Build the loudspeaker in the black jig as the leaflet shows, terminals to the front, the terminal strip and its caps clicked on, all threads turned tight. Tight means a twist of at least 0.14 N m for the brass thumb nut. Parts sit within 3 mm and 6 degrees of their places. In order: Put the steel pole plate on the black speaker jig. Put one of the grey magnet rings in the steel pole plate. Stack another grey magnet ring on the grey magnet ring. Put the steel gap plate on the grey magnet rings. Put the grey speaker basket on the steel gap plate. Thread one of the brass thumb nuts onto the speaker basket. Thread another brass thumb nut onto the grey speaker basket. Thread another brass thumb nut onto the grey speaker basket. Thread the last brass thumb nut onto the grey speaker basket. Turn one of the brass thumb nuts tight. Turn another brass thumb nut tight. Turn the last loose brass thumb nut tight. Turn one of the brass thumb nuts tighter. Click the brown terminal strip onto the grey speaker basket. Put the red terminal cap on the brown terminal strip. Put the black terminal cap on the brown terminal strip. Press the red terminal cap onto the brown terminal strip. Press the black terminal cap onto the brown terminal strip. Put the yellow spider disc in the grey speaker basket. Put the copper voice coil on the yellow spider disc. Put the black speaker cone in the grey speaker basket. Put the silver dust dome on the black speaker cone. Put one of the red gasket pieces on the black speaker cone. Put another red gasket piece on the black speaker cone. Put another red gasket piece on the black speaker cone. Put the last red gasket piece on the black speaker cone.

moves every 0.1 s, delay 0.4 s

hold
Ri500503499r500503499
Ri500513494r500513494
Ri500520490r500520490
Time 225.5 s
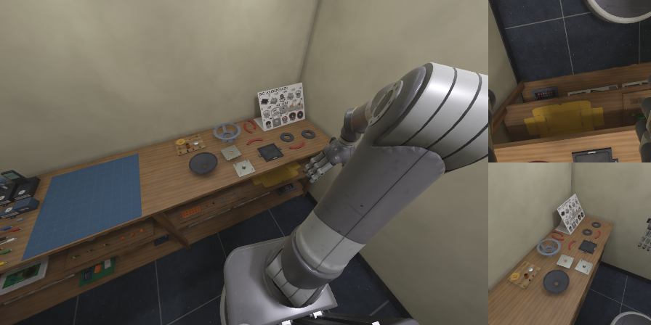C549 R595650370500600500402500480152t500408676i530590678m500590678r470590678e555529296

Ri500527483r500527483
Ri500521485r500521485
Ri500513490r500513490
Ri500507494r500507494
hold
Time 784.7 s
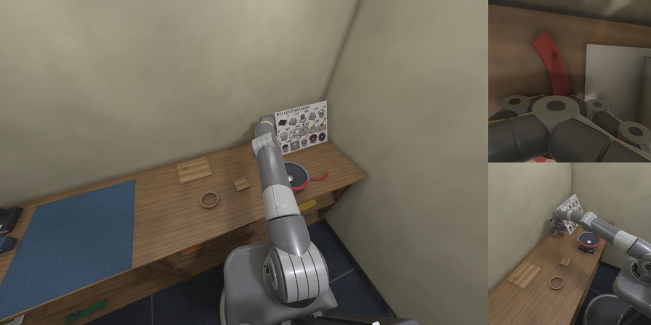C549 R546709481517593534590471534009t500471666i530448560m500504674r470446558e521610367

hold
Rt500507499m500500501
Rt500508498
Rt500508498m500497500
Rt500508498
Rt500507498m500494497
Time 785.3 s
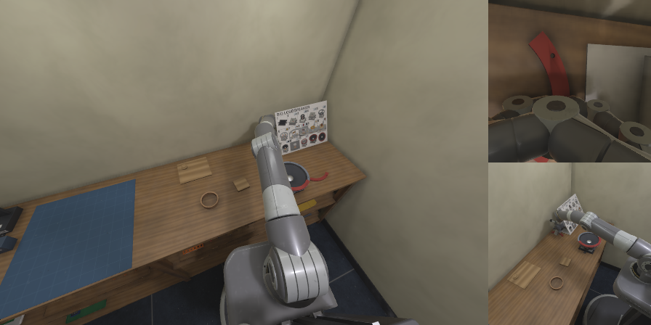C549 R546710481517593534590471534005t500477665i530448560m500506674r470446558e521610367

Rm500494497
Rt500504498m500494497
hold
hold
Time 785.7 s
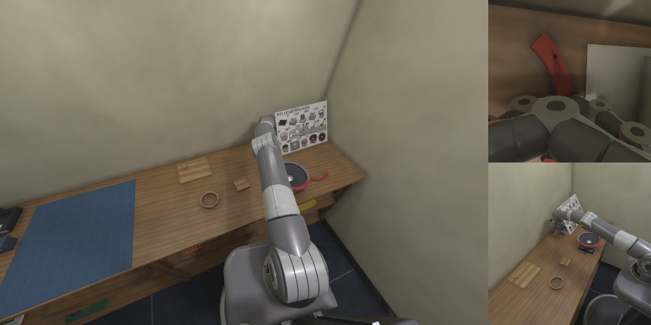C549 R546709481517593534590471534003t500482665i530448560m500509677r470446558e521610367

hold
R501500501
R501499501
R500498500
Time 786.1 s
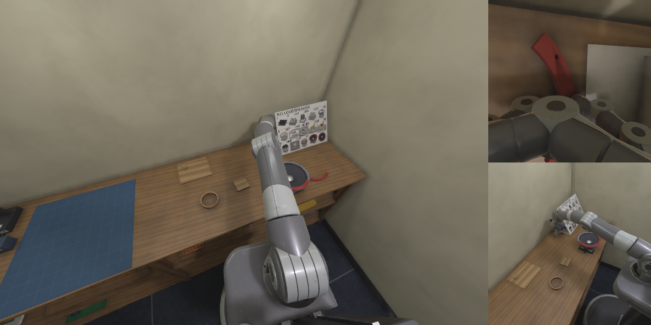C549 R546709481517593534590471534003t500483664i530448560m500509677r470446558e521610367

R500496500
R499495500
hold
hold
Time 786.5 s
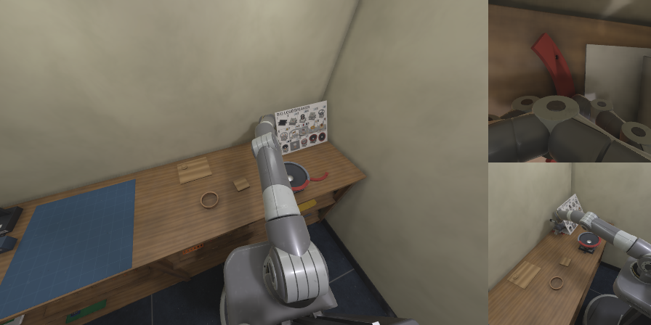C549 R547709482517593534590471534003t500483664i530448560m500509677r470446558e521610367

hold
R495492495
R490483490
R486476486501499500500
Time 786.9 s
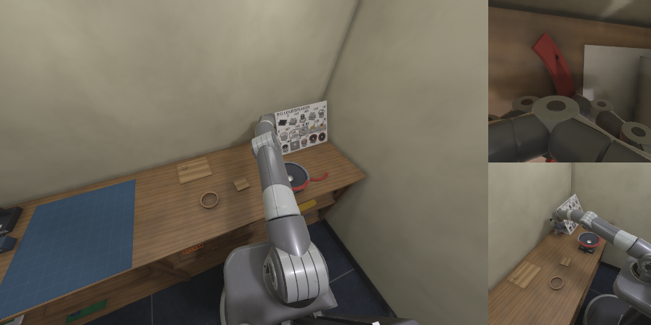C549 R546708482517593534590471534003t500483664i530448560m500509677r470446558e521609367

R489476483500497500500
R496477476499489501500
R504479468499482501500e510447483
R510479463500477501500e524445480
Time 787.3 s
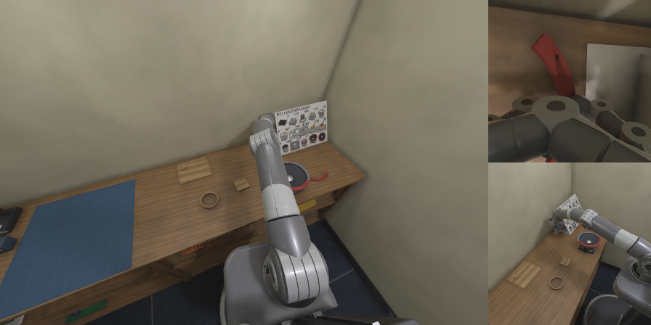C549 R543702478517592535589471534003t500483664i530448560m500509677r470446558e516599364

R513481461501473501500
R514483461502472501500
R514484463503474501500
R513484466503475501500
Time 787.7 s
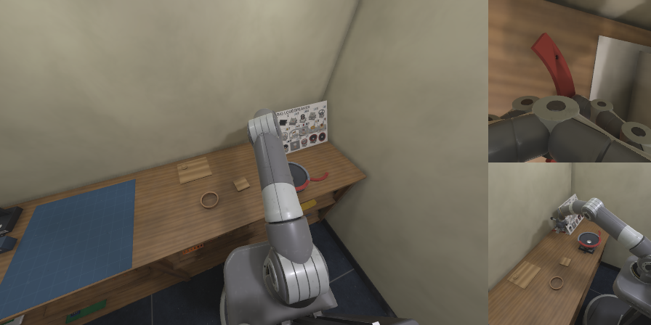C549 R542693467509592537581471551003t500483664i530448560m500509677r470446558e520576357

R513485467504476501500e552477473
R514485466506476501500e547480471
R513485466507476500500e546484469
R514485466507476500500e545487468
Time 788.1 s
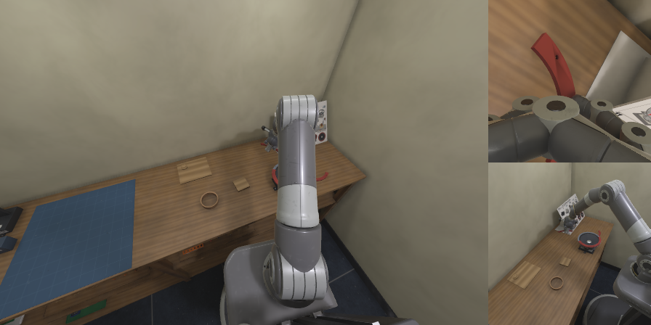C549 R547686451493590542555468577003t500483664i530448560m500509677r470446558e543558345

R514486466508476500500e542490467
R514487466510477500500e538492467
R513495467510478500500e536498471
R513502469511479499500e537505476
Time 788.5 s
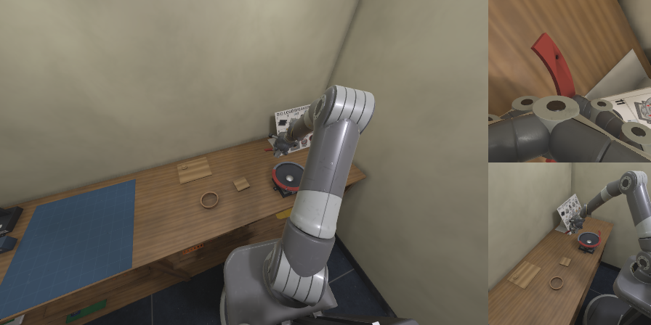C549 R552679436479586546525460588003t500483664i530448560m500509677r470446558e562550332

R511511476509483500500e536511482
R507518487505491501500e529516494
R502518496502497501500
R500510500
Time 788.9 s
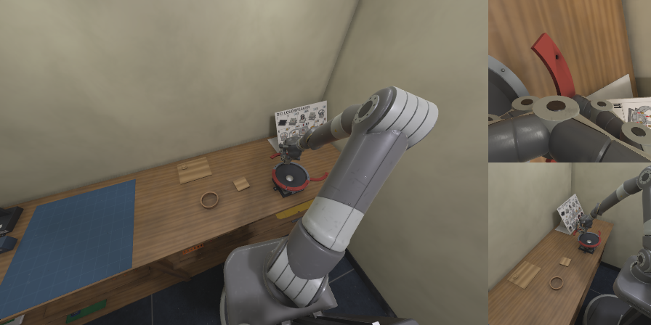C549 R557675421465580548494447584003t500483664i530448560m500509677r470446558e577548319

hold
hold
hold
hold
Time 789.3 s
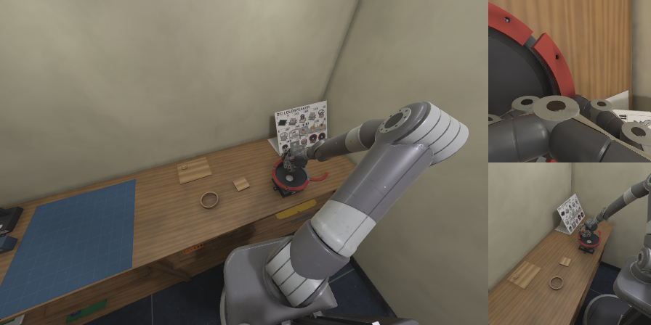C549 R559682415459577549483441579003t500483664i530448560m500509677r470446558e586554317

R500503500
R500505500
R500506500
R500504500
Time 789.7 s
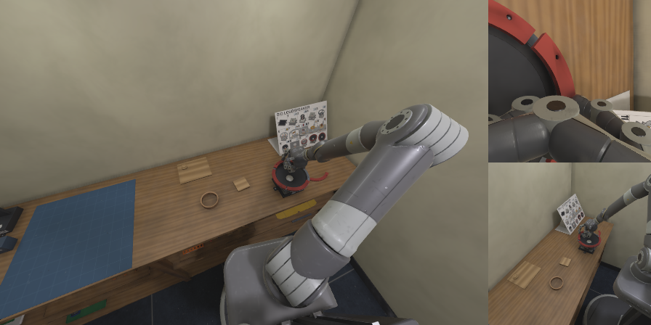C549 R559682415459577549484441579003t500483664i530448560m500509677r470446558e586554317

R500504500
R500505500
hold
hold
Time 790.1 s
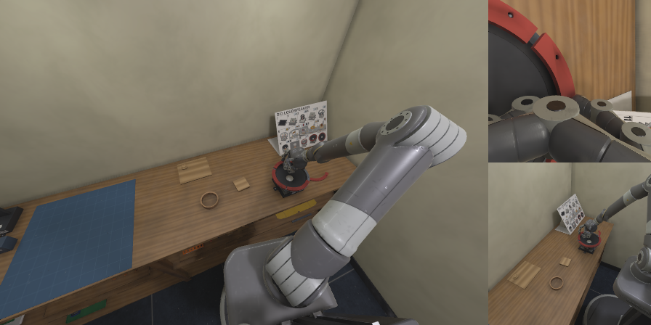C549 R559684415459577549484441579003t500483663i530448560m500509677r470446558e587556318

hold
Rt500495502i500500499m500503500r500500499
Rt500494502i500500499r500500499
Rt500495501i500501500m500503500r500501500
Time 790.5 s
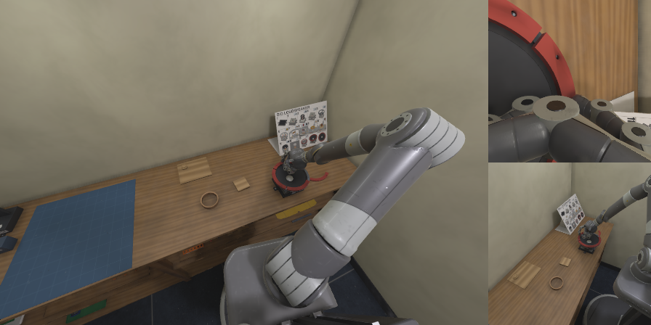C549 R559686415459577549484441579002t500484663i530448560m500510677r470446558e588556318

Rt500499500i500501500m500504500r500501500
Rt500501500m500504501
Rt500502500i500500499r500500499
Rm500502501
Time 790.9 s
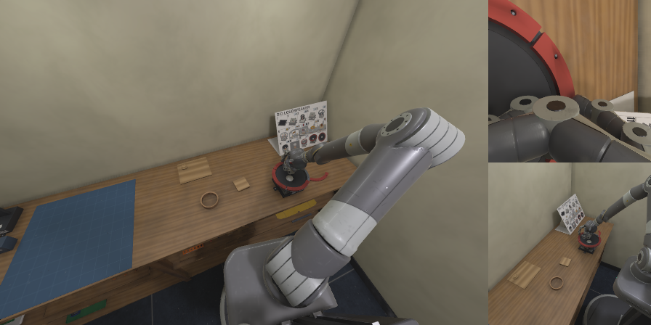C549 R559686415459577549484441579008t500480665i530447560m500512677r470446558e588556318

hold
hold
R500491500t500499503
R502483499499502501500
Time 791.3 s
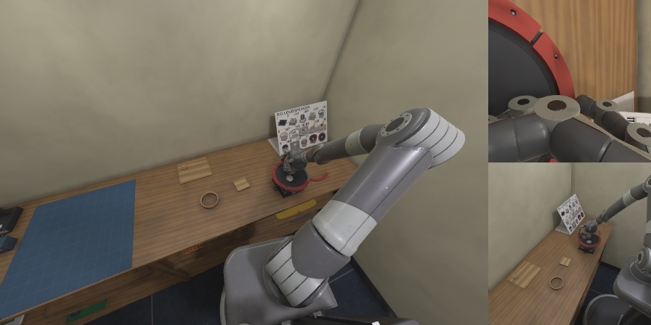C549 R559686415459577549484441579012t500481665i530447561m500516678r470446558e588556318

R509480497493510504500
R517481495485519508500
R522488496481525510500
R525496496479529510500
R527499496478531509500
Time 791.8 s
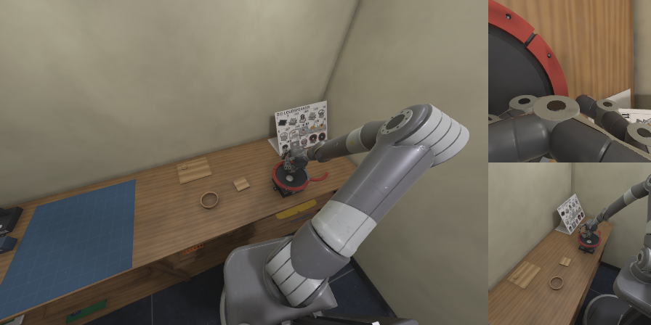C549 R561680415460578549491444582013t500479667i530447561m500516678r470446558e583551317

R527499496479532508500
R526500495480533507500
R527500495481534506500
R527501495482534505500
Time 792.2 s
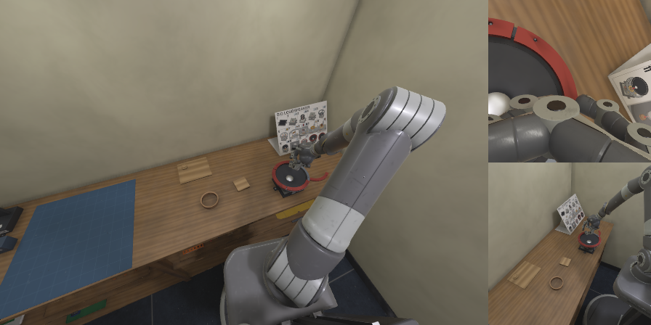C549 R572677412466586539535473590013t500479668i530447561m500516678r470446558e569546322

R526501495482534504500
R526501496483535503500
R526502496484535501500
R526504496485536500500
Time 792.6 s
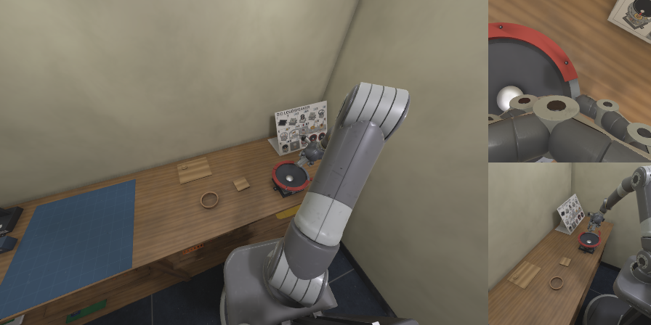C549 R584677410474592529577501564013t500479668i530447561m500516678r470446558e561547329

R526505496486536500500
R527506495487536499500
R527508495487537497500
R526510496488537496500
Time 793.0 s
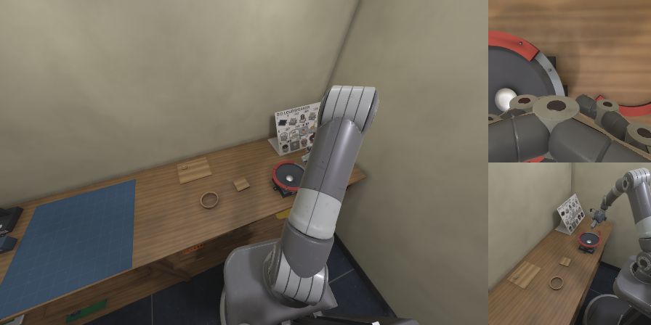C549 R596678408483597517598515513013t500479668i530447561m500516678r470446558e554552337

R525514496490537495500
R526521495491537494500
R526529495491536493500
R524538496492534492500
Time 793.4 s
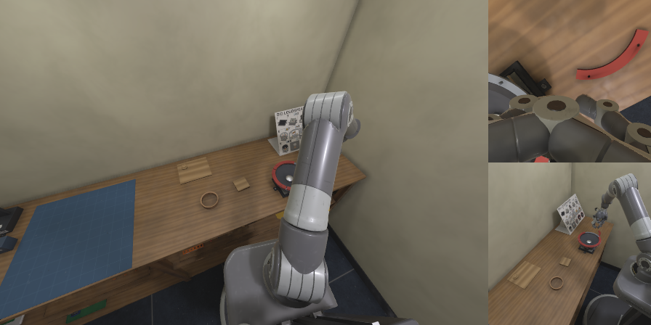C549 R608681405492600505589509456013t500479668i530447561m500516678r470446558e550561346

R522544497494530492500
R514539498497520494500
R506529498499509497500
R501515499
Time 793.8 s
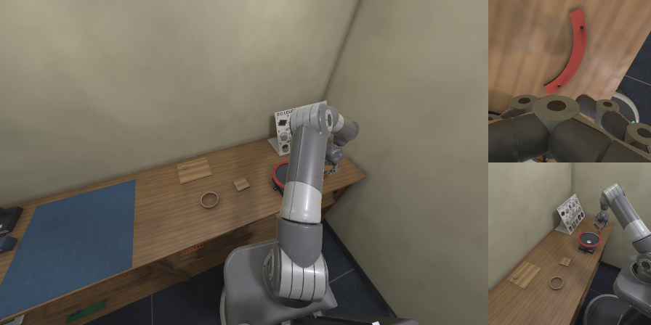C549 R619693403501600493553493416013t500479668i530447561m500516678r470446558e548578357

hold
hold
R499500500
hold
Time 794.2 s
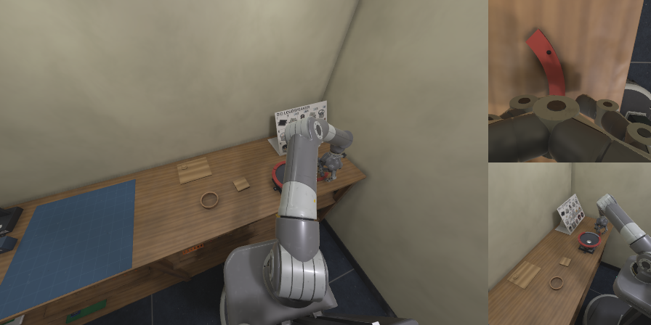C549 R623706402504599488535488407013t500479668i530447561m500516678r470446558e549589361

hold
Rt500491500m500488496
Rt500483501m500484493
Rt500485501
